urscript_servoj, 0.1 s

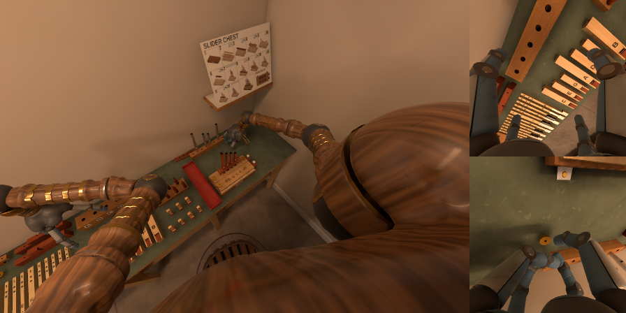R joints 53 59 -100 68 78 -53 -42, 773 -312 807, 20 32 -93, 49 79 38, 0, tips 0 19 154, 30 0 179, 0 27 179, -30 0 179. L joints -22 50 84 107 -52 -105 12, 536 541 980, 0 0 -100, 0 -100 0, 195, tips 0 110 179, 110 0 179, 0 -110 179, -110 0 179. Torso joints 484. Base. Head -25 56. Camera 102 -31 1716, 50 -24 -83, -42 -91 0
servoj([0.9201, 1.0242, -1.7375, 1.1950, 1.3617, -0.9304, -0.7378]) # right
rq_move(255) # right
set_thumb([0.000, 0.019, 0.154]) # right
set_index([0.030, 0.000, 0.179]) # right
set_middle([0.000, 0.027, 0.179]) # right
set_ring([-0.030, 0.000, 0.179]) # right
servoj([-0.3761, 0.8782, 1.4685, 1.8731, -0.9151, -1.8389, 0.2026]) # left
rq_move(0) # left
set_thumb([0.000, 0.110, 0.179]) # left
set_index([0.110, 0.000, 0.179]) # left
set_middle([0.000, -0.110, 0.179]) # left
set_ring([-0.110, 0.000, 0.179]) # left
set_torso([0.484])
set_base([0.000, 0.000, 0.0000])
set_head([-0.4378, 0.9800])

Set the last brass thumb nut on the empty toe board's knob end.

servoj([0.9149, 1.0235, -1.7356, 1.1923, 1.3606, -0.9300, -0.7357]) # right
set_base([0.000, 0.000, -0.0002])
set_head([-0.4355, 0.9800])
